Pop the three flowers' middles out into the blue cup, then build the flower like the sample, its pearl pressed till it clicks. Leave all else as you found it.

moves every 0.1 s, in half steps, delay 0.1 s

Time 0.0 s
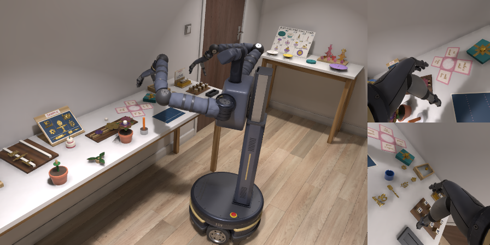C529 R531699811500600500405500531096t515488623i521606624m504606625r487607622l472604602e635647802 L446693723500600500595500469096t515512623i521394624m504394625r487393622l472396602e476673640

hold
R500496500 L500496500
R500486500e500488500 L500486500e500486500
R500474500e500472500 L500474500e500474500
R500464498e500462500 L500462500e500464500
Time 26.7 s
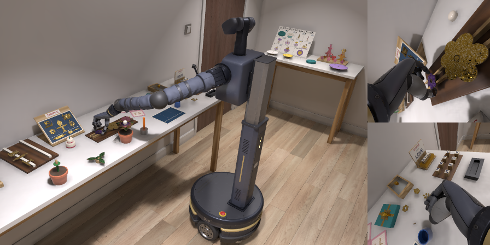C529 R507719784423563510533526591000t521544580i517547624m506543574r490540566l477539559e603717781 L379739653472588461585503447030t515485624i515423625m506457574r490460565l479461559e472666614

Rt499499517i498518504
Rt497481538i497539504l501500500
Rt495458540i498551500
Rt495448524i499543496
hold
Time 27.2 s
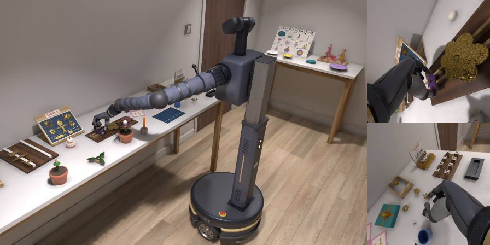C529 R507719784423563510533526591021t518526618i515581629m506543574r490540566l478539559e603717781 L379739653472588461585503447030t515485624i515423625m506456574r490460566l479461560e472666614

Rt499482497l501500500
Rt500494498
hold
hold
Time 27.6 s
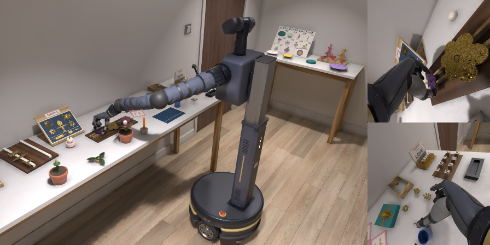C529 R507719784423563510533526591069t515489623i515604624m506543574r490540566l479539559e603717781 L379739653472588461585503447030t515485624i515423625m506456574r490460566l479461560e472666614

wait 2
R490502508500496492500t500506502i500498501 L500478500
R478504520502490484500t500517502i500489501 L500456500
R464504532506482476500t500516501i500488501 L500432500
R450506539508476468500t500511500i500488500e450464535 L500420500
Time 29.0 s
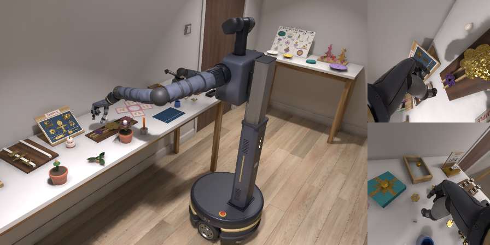C529 R483728786475597496497503600020t515522625i515571626m506543574r490540566l479539559e570700785 L379719652472588461585503447030t515485624i515423625m506456574r490460566l479461560e473658609

R497508452506480476500t500501499i500497499
R498506470502488484500t501509497i502488497m500501499r500500499l500500499
R500502486500494492500t500502500i500499500m500501500r501500500l500500501
Rl500500501
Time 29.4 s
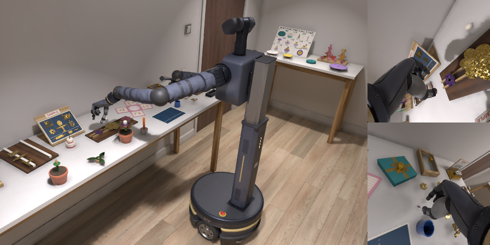C529 R483731773499600500479500598007t515530624i516561625m506543574r490540566l479539559e562698780 L379719652472588461585503447030t515485624i515423625m506456574r490460566l479461560e473658609

R502500500500500500500r500500501
hold
R500500500
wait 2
R500516500e502500502
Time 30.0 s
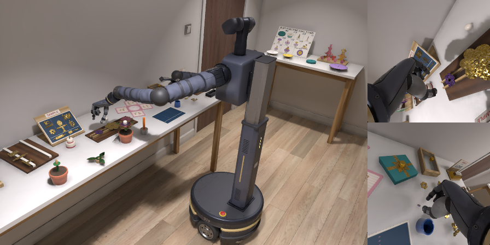C529 R483731773500600500478500598008t515530625i515563626m506544574r490540566l478539560e561697780 L379719653472588461585503447030t515485624i515423625m506456574r490460566l479461560e473658609

R498534500
R500542500
R500542500
R500534500
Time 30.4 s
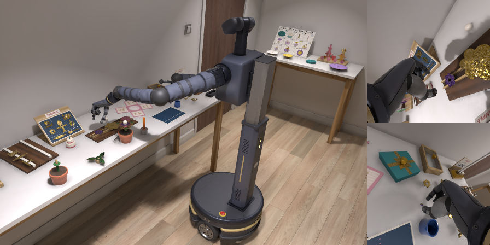C529 R483737773501600500478500598008t515530625i515563626m506544574r490540566l478539560e562699779 L379719653472588461585503447030t515485624i515423625m506456574r490460566l479461560e473658609

R500526500
R500514500500500502500
R500504500
hold
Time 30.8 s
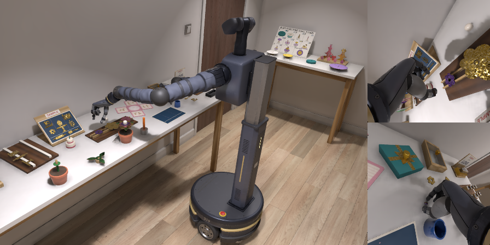C529 R482743773500600500478500598008t515530625i515563626m506544574r490540566l478539560e563701778 L379719653472588461585503447030t515485624i515423625m506456574r490460566l479461560e473658609

hold
Rt500507500i501495500
hold
Rt500507500i501494500
Rt500506500i500494500
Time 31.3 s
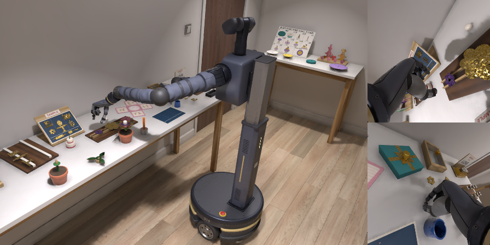C529 R482743773500600500478500598001t515536625i516559626m506544574r490540566l478539560e563701778 L379719653472588461585503447030t515485624i515423625m506456574r490460566l479461560e473658609

Rt500505500i500493500
Rt500505500i501493499
Rt500506498i501492497r500500499l501500499
Rt501509497i502490497m500500497r500500497l501500497
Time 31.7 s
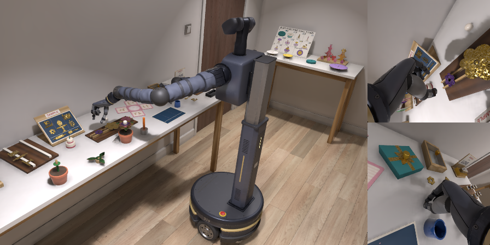C529 R482743773499600500478500598000t515540625i516555626m506544574r490540566l478539560e563701778 L379719653472588461585503447030t515485624i515423625m506456574r490460566l479461560e473658609

hold
Rm500500497r500500497l501500497
Ri501492497m500500497r500500497l501500497
R500494500
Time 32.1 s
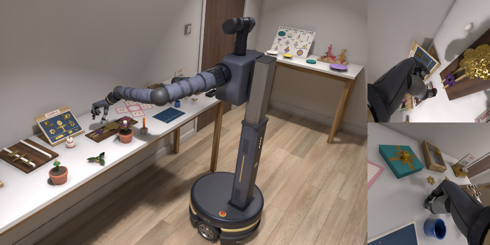C529 R482743773500600500478500598000t515541625i517554626m506544571r490540563l479539557e563701778 L379719652472588461585503447030t515485624i515423625m506456574r490460566l479461560e473658609

R500480500m500500497r500500497l500500498
R500464500
R500458500m500500497r500501498l500501498
R504458498
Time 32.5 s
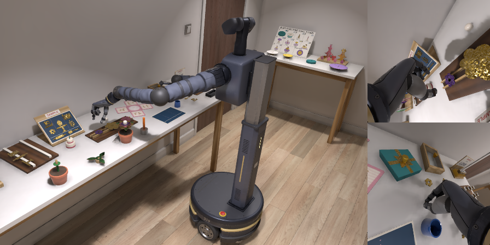C529 R482737773500600500478500598000t515541625i516554626m506544567r490540560l479539554e563700778 L379719653472588461585503447030t515485624i515423625m506456574r490460566l479461560e473658609

R512464490m500500497r500501498e498490510
R524476482
R534490474r499501499l500501499
R538498468e510498514
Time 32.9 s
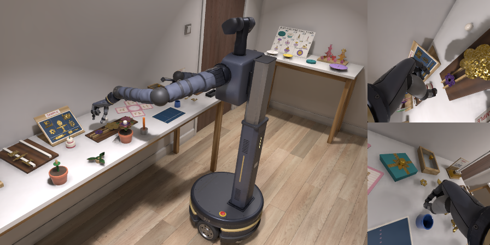C529 R485731770499600500478500598000t515541625i516554626m506544564r490541558l479540553e563698780 L379719653472588461585503447030t515485624i515423625m506456574r490460566l479461560e473658609

R540500466e500462542
R534504472e494452544
R526510482e498474524
R516508490e502494508
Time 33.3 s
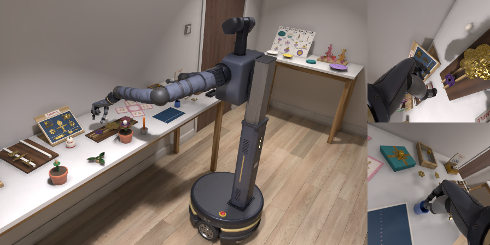C529 R494731763499600500478499598000t515541625i516554626m506544564r490542558l478541552e563693787 L379719653472588461585503447030t515485624i515423625m506456574r490460566l479461560e473658609

R506504496
hold
hold
hold
Rt501504499i501496499
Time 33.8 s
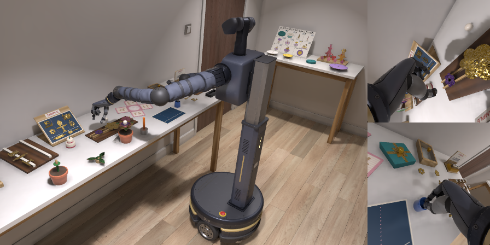C529 R495732762500600500478500598000t515541625i516554626m506544564r490542558l478541552e564693788 L379719653472588461585503447030t515485624i515423625m506456574r490460566l479461560e473658609

Rt500499500i500499500
Rt500498500i500501500
Rt500497500i500502500
Rt500497500i499504500
Rt500494500i499507500m500500502r500500502l500500502
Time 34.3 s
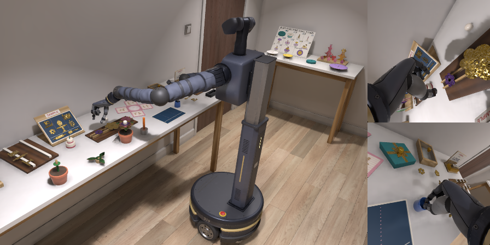C529 R495732762500600500478500598000t515538625i516555626m506544564r490542558l478541552e564693788 L379719653472588461585503447030t515485624i515423625m506456574r490460566l479461560e473658609

Ri499505499m500500504r500498503
Rr501497504l500498505
Ri500501500m500498505r501498504
Rt500500499m500498504r500500502l500500503
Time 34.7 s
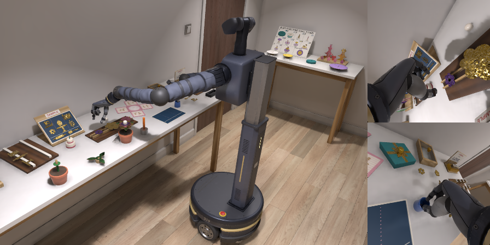C529 R495732762500600500478500598005t515533625i516561625m506544568r490540561l478540555e564693787 L379719653472588461585503447030t515485624i515423625m506456574r490460566l479461560e473658609

Rm500499504r500500502l501500502
Rr500500502
Rm500501502r500500502
Rl500500501
Rm500501502r500501501
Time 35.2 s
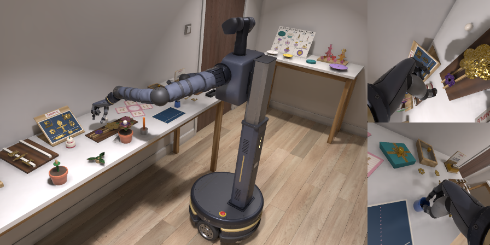C529 R495732762500600500478500598004t515533624i516561626m506543573r490539565l479539559e564693787 L379719653472588461585503447030t515485624i515423625m506456574r490460566l479461560e473658609

R500490502e494486508 L506500508500504500500t500508500i500491500
R500476506r500501501e488466520 L518504520500508502500t500516500i500483500
R498468526500506506500e494450536 L534508538498516502500t500518500i500482500
R497470558498514514500e515454548 L551512561496526502500
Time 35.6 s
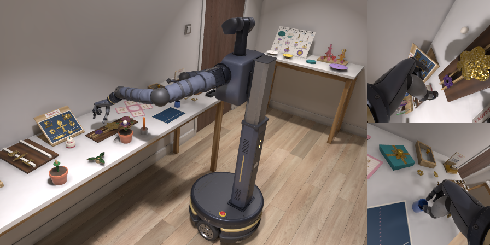C529 R495729763499600500479500598005t515533624i516561626m506544575r490540566l479539559e563689790 L382719656470588462582504444047t515495625i515410626m506456574r490460566l479461560e474658608

R495476584496522522500e537474548 L563516577496532504500t500505500
R493484602496526528500e550490545 L573520585496534504500
R493486602498524528500e550494539 L575520589496536504500
R493488592498522524500e544496530 L575520589496538504500
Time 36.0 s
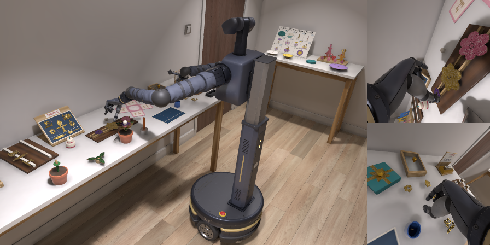C529 R493724783482598499496500600005t515533624i516561626m506544575r490540566l479539559e569683800 L396723673459585468566504425059t515504625i515403625m506456574r490460566l479461560e475659607

R495492572498518520500 L571520583496536502500
R497494550500512514500 L563518575496532502500
R498496528500508508500 L551514561498526502500
L536510540498518502500
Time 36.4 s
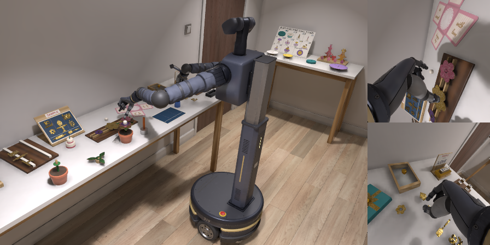C529 R491722797469595501507502600005t515533624i516561626m506544575r490540566l479539559e577682805 L410727691449583477544503410059t515504625i515403625m506456574r490460566l479461560e474662609

R500500500 L520506524498510500500
hold
hold
hold
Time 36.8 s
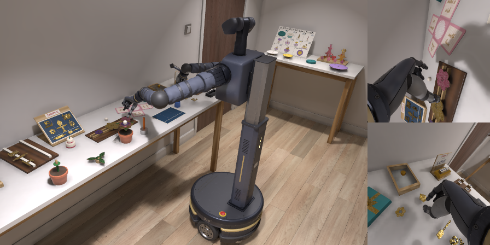C529 R491722798468595501508502600005t515533624i516561626m506544575r490540566l479539559e577682805 L414728696448583480538502408059t515504625i515403625m506456574r490460566l479461560e473664611

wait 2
L500516500t500496500i500505500
L500532502
L500540502t500496500i500504500
L498538502t500497500i500504500
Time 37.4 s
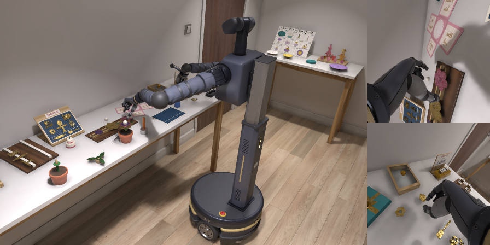C529 R491722797468595501508502600005t515533624i516561626m506544575r490540566l479539559e577682805 L414730696448583480538502408055t515501625i515406626m506456574r490460566l479461560e473665612

L500532502502502500500t500497500i500505500e498508508
L502524500t500497500
L500512500500500500500t500497500i500505500
L500504500t500497500i500505500
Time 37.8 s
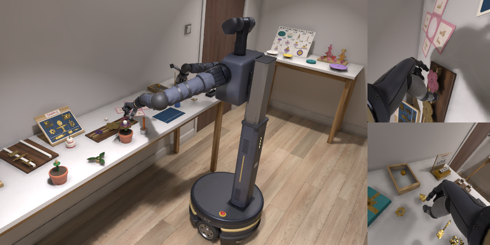C529 R491722797468595501508502600005t515533624i516561626m506544575r490540566l479539559e577682805 L413739696448583481538502407048t515497625i515412625m506456574r490460566l479461560e473667614

Lt500497500i500505500
Lt500497500i500505500
Lt500497500i500505500
Lt500497500i500505500
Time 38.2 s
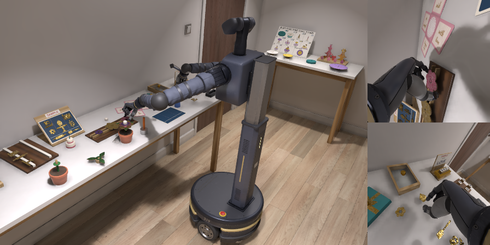C529 R491722797468595501508502600005t515533624i516561626m506544575r490540566l479539559e577682805 L413739696448583480538502408041t515494625i515418626m506456574r490460566l479461560e472668614

Lt500497500i500505500
Lt500498500i500503500
Lt501490500i501511499m500500498r500499498l500500498
Lt501481498i502518496m500500497r500500497l501500497
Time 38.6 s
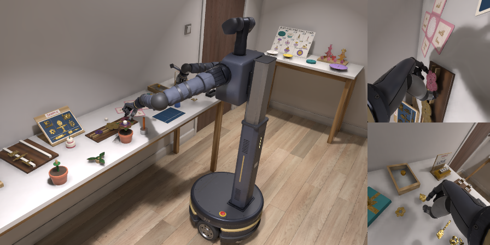C529 R491722797468595501508502600005t515533624i516561626m506544575r490540566l479539559e577682805 L413739696448583480538502408038t515492625i515422626m506456574r490460566l479461560e472668614

Lt501478498i502521496m500500497r500500497
Lt501476497i502522495m500500497r500500497l501499497
Lm500500497r500500497
Lm500500497r500500497l500500498
